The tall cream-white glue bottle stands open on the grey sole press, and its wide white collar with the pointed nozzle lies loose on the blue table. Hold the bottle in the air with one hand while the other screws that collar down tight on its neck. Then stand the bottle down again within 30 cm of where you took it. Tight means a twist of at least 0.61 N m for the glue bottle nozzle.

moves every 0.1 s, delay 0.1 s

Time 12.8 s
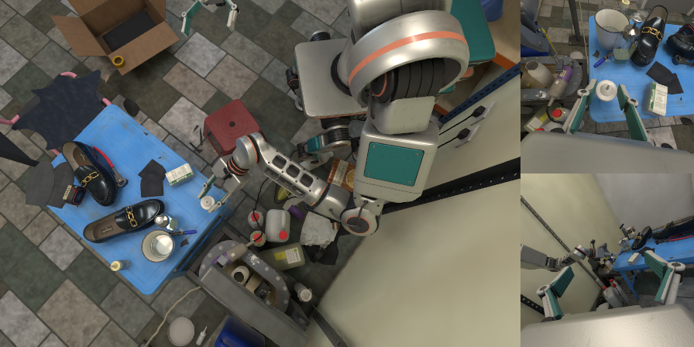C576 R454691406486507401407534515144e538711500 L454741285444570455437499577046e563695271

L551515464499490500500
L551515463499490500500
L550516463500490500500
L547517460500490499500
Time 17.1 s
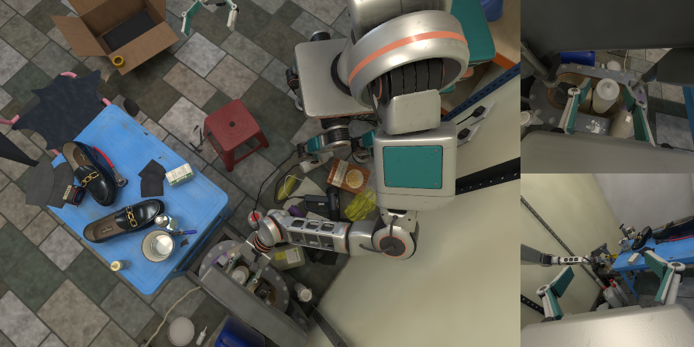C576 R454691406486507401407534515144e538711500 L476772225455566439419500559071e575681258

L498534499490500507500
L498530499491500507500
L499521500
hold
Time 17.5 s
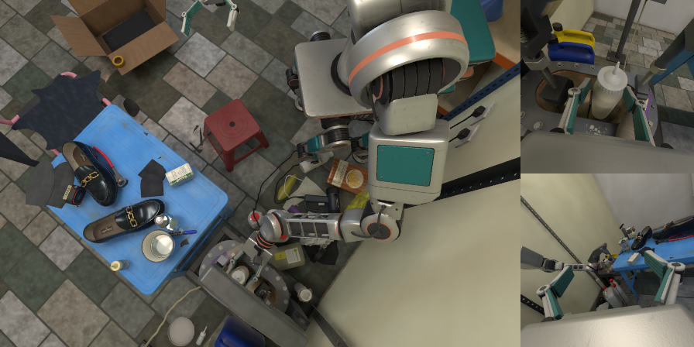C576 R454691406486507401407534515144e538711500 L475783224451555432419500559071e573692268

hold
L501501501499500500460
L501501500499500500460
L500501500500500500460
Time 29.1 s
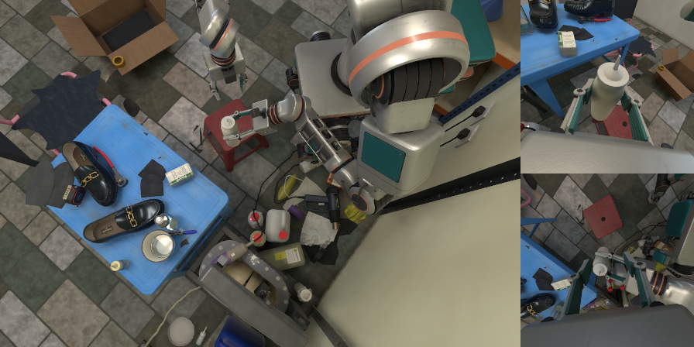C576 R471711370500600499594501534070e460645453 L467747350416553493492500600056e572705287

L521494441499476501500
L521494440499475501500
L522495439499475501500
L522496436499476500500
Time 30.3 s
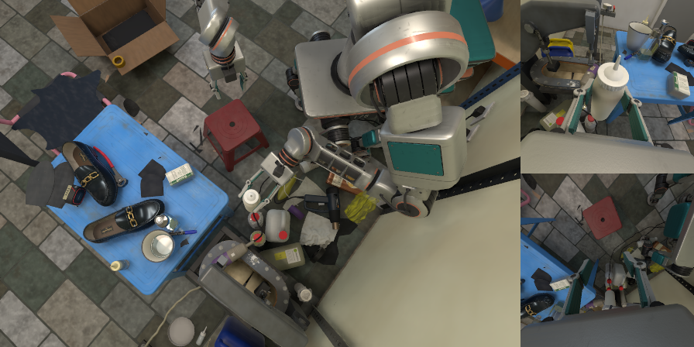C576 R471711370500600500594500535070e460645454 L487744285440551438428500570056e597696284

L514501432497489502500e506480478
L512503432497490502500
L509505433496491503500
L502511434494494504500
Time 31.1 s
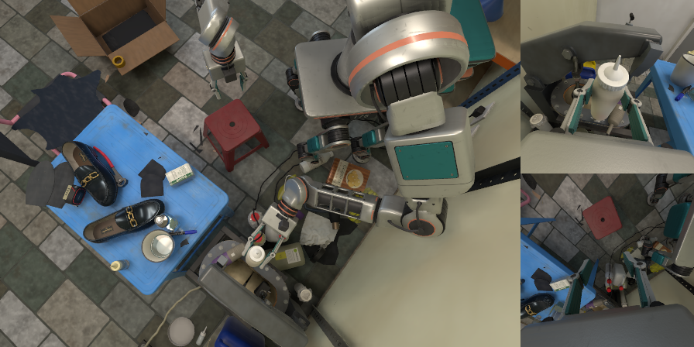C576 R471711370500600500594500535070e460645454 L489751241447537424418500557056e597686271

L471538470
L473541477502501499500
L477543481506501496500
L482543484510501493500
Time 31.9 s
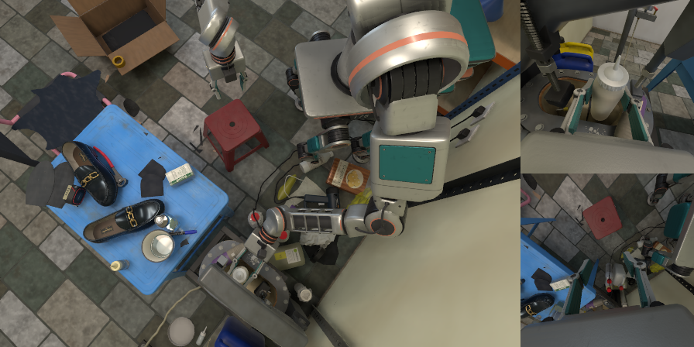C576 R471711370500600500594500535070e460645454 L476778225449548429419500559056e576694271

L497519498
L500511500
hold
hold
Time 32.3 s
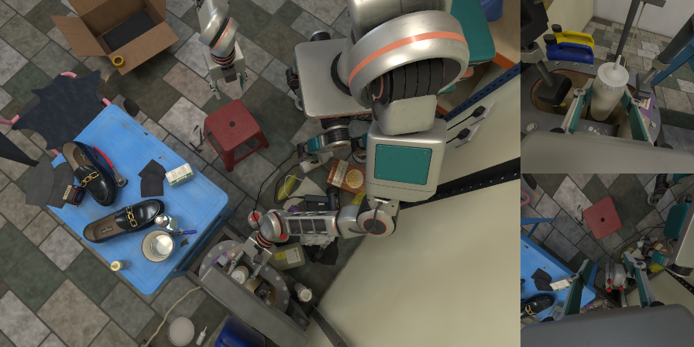C576 R471711370500600500594500535070e460645454 L475784224450553431419500559056e571695271

L500501501500500499513
L500502500
hold
hold
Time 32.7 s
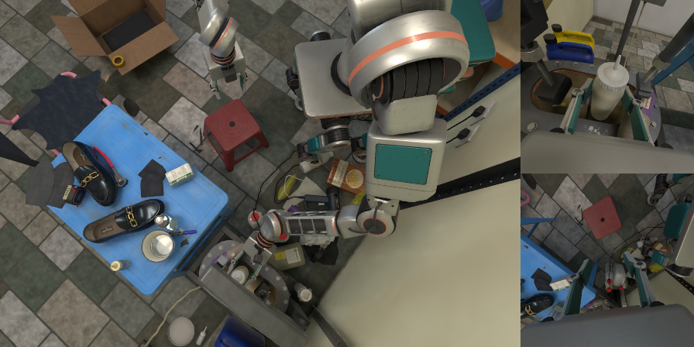C576 R471711370500600500594500535070e460645454 L475785224450553431419500559069e571695272

hold
L505494508
L513485519
L522476530e531489493
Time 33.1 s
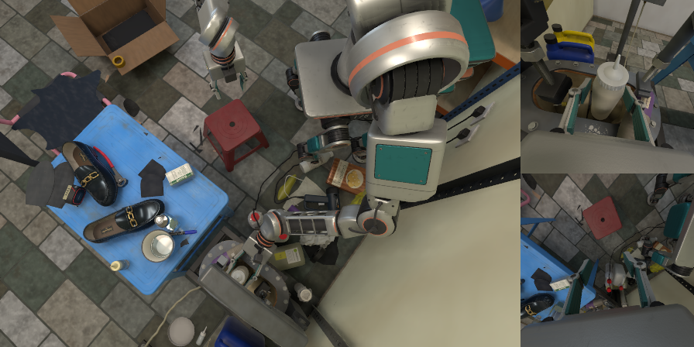C576 R471711370500600500594500535070e460645454 L475784225450553431419500559070e572695272

L526468537
L528465541
L528463543
L525464539
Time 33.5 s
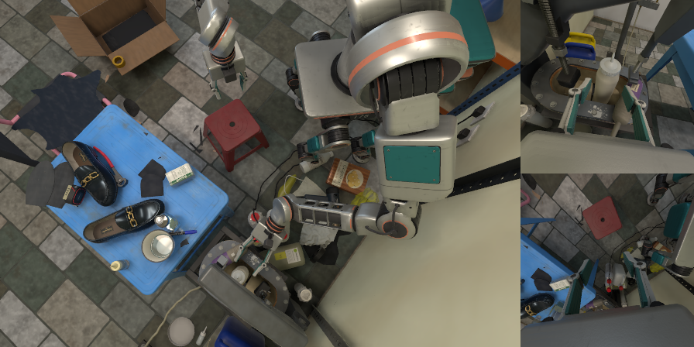C576 R471711370500600500594500535070e460645454 L484774238450554432419500559070e583691269

L521469533
L514479523
L508488513
hold
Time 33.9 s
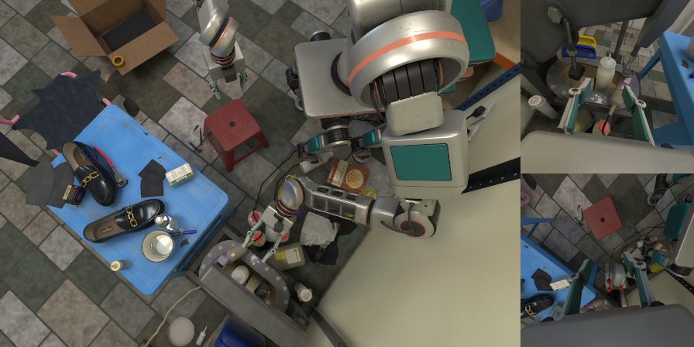C576 R471711370500600500594500535070e460645454 L491764249450554432419500559070e593688270

hold
L500500500500500501500
hold
hold
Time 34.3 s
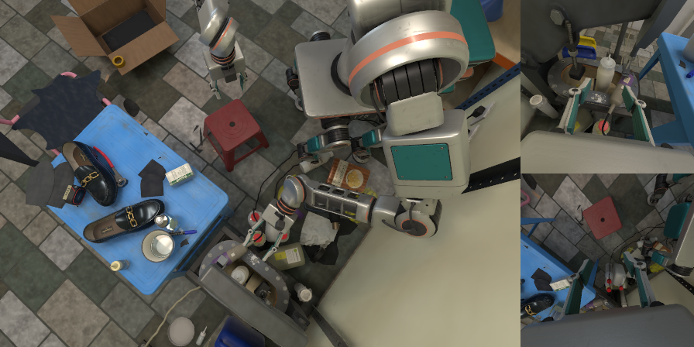C576 R471711370500600500594500535070e460645454 L491764249450553431419500559070e594688271

hold
hold
hold
hold
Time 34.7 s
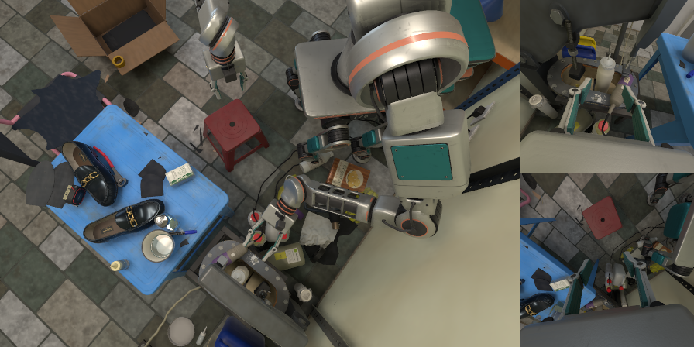C576 R471711370500600500594500535070e460645454 L491764249450553431419500559070e594688271

hold
hold
hold
hold
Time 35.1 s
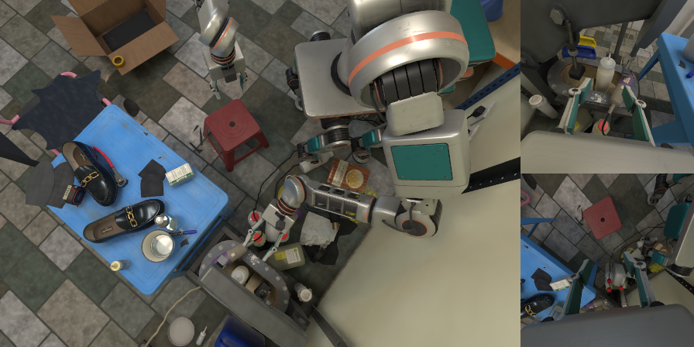C576 R471711370500600500594500535070e460645454 L491764249450553431419500559070e594688271

done
